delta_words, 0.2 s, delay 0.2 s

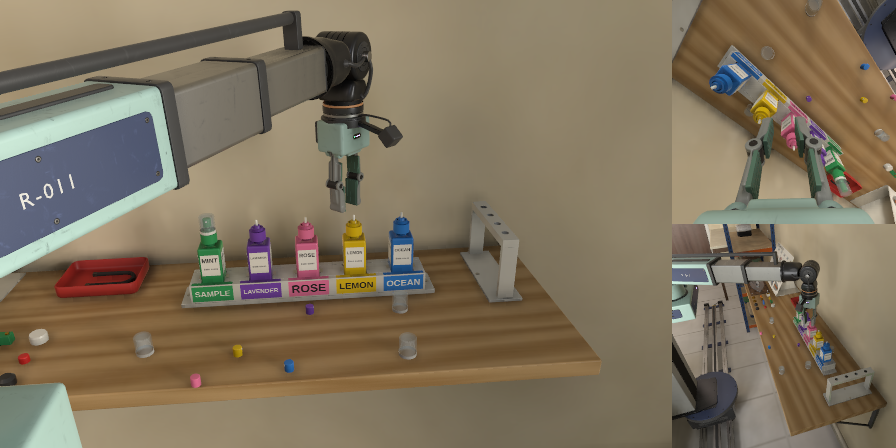R 6 333 859, 0 100 0, -64 0 -77, 27. Camera 530, -1 40 92, 100 3 0

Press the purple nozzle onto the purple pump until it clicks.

R left 50 down 72 near 24 ccw 30 close 2
